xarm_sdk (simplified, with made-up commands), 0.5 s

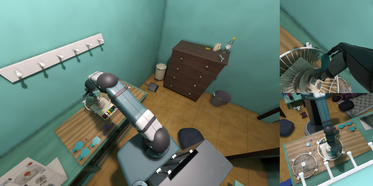R 728 215 958, -2 -6 -100, 94 35 -4, 52, tips 16 2 125, 15 94 126, 6 44 63. Base. Camera 5 132 1666, 54 -35 -77, -54 -84 0
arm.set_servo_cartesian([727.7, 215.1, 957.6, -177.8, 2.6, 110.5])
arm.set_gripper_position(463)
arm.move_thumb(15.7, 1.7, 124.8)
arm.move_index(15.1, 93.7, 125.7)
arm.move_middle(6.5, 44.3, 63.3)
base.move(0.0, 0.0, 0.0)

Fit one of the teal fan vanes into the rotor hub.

arm.set_servo_cartesian([728.5, 214.1, 948.5, -177.9, 2.1, 109.9])
arm.set_gripper_position(330)
arm.move_thumb(15.6, 10.9, 125.4)
arm.move_index(15.3, 83.8, 126.7)
arm.move_middle(6.5, 43.8, 64.0)
